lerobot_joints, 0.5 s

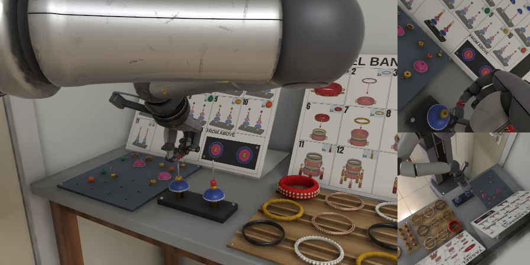R joints 89 67 74 130 42 63 -92, 452 -139 889, 2 14 -99, 99 -13 0, 2, tips 15 28 90, 15 48 91, 6 37 56, -8 35 50. Torso joints 769. Base. Camera -114 -461 1143, 86 42 -29, 43 -90 -3
{"j1.pos": 88.6, "j2.pos": 67.2, "j3.pos": 74.5, "j4.pos": 130.3, "j5.pos": 41.5, "j6.pos": 62.9, "j7.pos": -92.4, "grip.pos": 2, "thumb_x.pos": 14.6, "thumb_y.pos": 27.7, "thumb_z.pos": 90.0, "index_x.pos": 15.4, "index_y.pos": 47.5, "index_z.pos": 91.1, "middle_x.pos": 5.8, "middle_y.pos": 36.5, "middle_z.pos": 56.0, "ring_x.pos": -8.3, "ring_y.pos": 34.8, "ring_z.pos": 49.9, "t1.pos": 769.4, "forward.pos": 0.0, "left.pos": 0.0, "turn_left.pos": 0.0}

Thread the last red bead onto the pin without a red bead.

{"j1.pos": 83.6, "j2.pos": 65.5, "j3.pos": 72.5, "j4.pos": 127.5, "j5.pos": 34.6, "j6.pos": 59.9, "j7.pos": -89.0, "grip.pos": 0, "thumb_x.pos": 14.8, "thumb_y.pos": 30.5, "thumb_z.pos": 89.0, "index_x.pos": 15.5, "index_y.pos": 45.3, "index_z.pos": 89.9, "middle_x.pos": 5.8, "middle_y.pos": 36.5, "middle_z.pos": 56.3, "ring_x.pos": -8.2, "ring_y.pos": 34.8, "ring_z.pos": 49.8, "t1.pos": 769.1, "forward.pos": 0.1, "left.pos": -0.2, "turn_left.pos": 0.0}
